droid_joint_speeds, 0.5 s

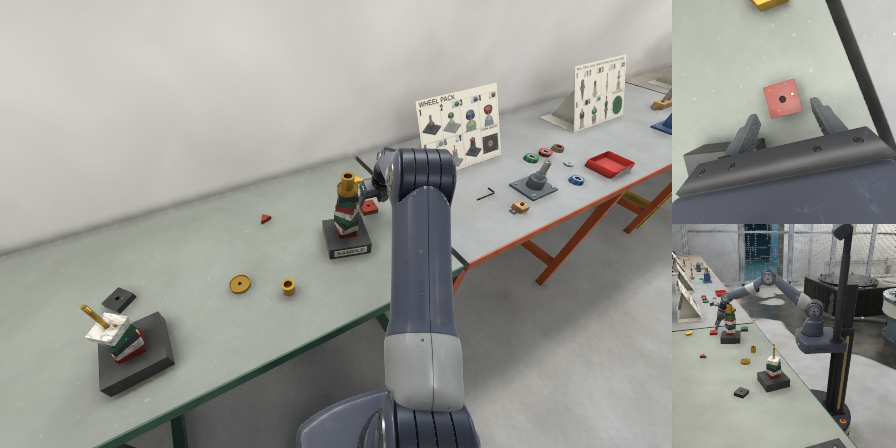R joints 18 63 50 11 46 -28, 725 -179 59, 38 3 -92, 7 -100 0, 75. Torso joints 537. Base. Camera 21 132 705, 69 -18 -71, -25 -97 0

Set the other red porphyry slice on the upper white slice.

[-0.02, 0.18, -0.14, 0.00, -0.04, 0.01, 0.32, 0.000, 0.000, 0.000, 0.000]
